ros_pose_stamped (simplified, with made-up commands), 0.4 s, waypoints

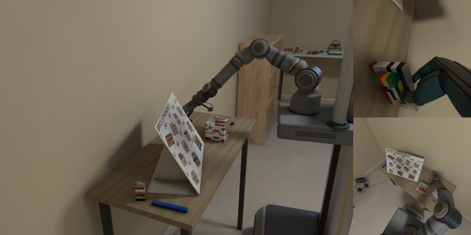R 659 -1 62, 35 -41 -84, 76 65 0, 5, tips 13 24 105, 14 49 106, 5 36 62. Base. Camera 225 1447 654, 29 -88 -37, -95 -30 -3
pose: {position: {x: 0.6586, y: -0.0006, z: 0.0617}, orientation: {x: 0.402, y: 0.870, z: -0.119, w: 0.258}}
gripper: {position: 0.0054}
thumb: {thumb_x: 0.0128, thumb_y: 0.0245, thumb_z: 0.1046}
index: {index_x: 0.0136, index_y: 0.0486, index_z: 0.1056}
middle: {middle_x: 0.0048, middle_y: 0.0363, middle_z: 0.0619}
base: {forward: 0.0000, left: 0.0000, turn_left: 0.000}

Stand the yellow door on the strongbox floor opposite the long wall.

pose: {position: {x: 0.6479, y: -0.0060, z: 0.0884}, orientation: {x: 0.417, y: 0.863, z: -0.124, w: 0.256}}
gripper: {position: 0.0000}
thumb: {thumb_x: 0.0138, thumb_y: 0.0362, thumb_z: 0.1007}
index: {index_x: 0.0149, index_y: 0.0381, index_z: 0.1015}
middle: {middle_x: 0.0052, middle_y: 0.0363, middle_z: 0.0577}
base: {forward: 0.0000, left: -0.0002, turn_left: 0.000}
